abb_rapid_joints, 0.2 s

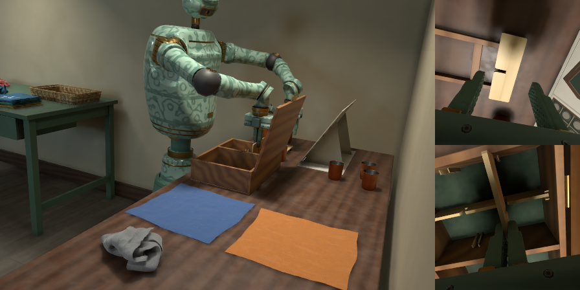R joints 79 36 -93 106 104 -98 13, 428 -143 111, 0 0 -100, 100 -4 0, 4. L joints 89 40 -106 96 -121 83 122, 472 203 101, 0 -1 -100, 100 -4 0, 61. Torso joints 385. Base. Camera 846 -1550 516, -37 89 -28, 91 40 7
T_ROB_R: MoveAbsJ [78.8,36.1,-92.9,105.7,103.9,-98.3,13.2], vmax, fine, tool0;
T_ROB_R: g_MoveTo 3.7;
T_ROB_L: MoveAbsJ [88.8,39.9,-106.4,96.4,-121.0,83.1,122.3], vmax, fine, tool0;
T_ROB_L: g_MoveTo 61.0;
Set_torso [385.1];
Set_base [0.0,0.0,0.0];

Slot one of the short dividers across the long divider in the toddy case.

T_ROB_R: MoveAbsJ [78.0,35.9,-93.0,105.1,102.9,-97.8,12.7], vmax, fine, tool0;
T_ROB_R: g_MoveTo 0.0;
